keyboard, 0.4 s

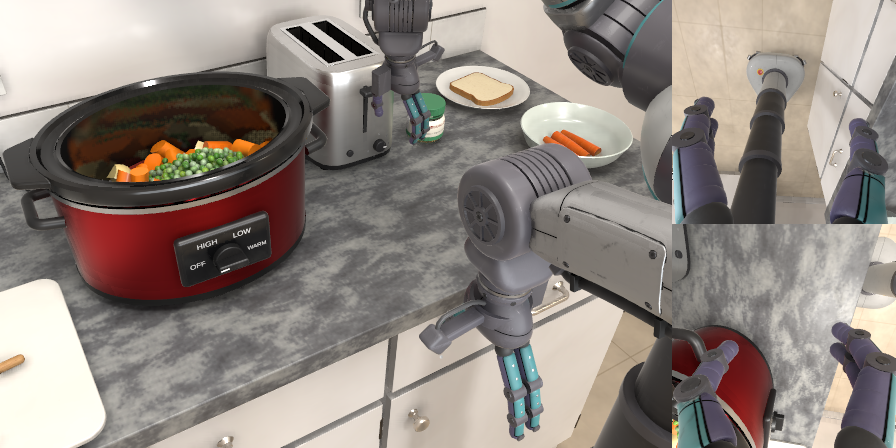R 86 433 748, 5 99 16, 66 9 -75, 61, tips 0 -37 96, 8 36 97, -8 36 97. L 117 408 313, 0 100 0, -49 0 87, 83, tips 0 50 96, 8 -49 97, -8 -49 97. Camera 658, 0 63 78, 100 -1 0

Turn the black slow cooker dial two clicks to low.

R> a25 f56 s59 i1 q10 l2 x13 thumb 0 4 0 index 0 -1 -1 middle 0 -1 -1
